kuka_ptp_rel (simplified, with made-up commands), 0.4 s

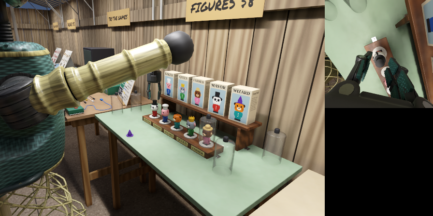R joints 109 15 75 93 109 80 20, 722 121 166, 0 0 -100, 81 -59 0, 45. Torso joints 542. Base. Camera 94 -955 505, 51 80 -32, 85 -53 2

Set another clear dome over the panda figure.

PTP_REL {A1 0.55, A2 -7.63, A3 1.48, A4 -6.31, A5 2.12, A6 1.15, A7 1.47}
